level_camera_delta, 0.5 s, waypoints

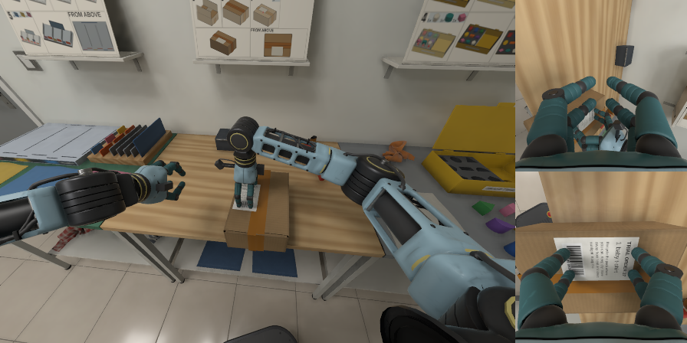R -33 444 374, 0 100 1, 13 -1 99, 83, tips 18 -50 131, 19 49 131, -19 50 132, -19 -49 131. L -229 343 337, 8 61 79, 6 -79 61, 14, tips 19 15 131, 19 -15 131, -19 -15 131, -19 15 131. Base. Head -14 43. Camera 563, 0 68 73, 100 0 0

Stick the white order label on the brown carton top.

R500494499500500499506t500497500i500503500m500502499r500495500 L500501500500500500501t500501500i500500500m500500500r500500500 B500500500
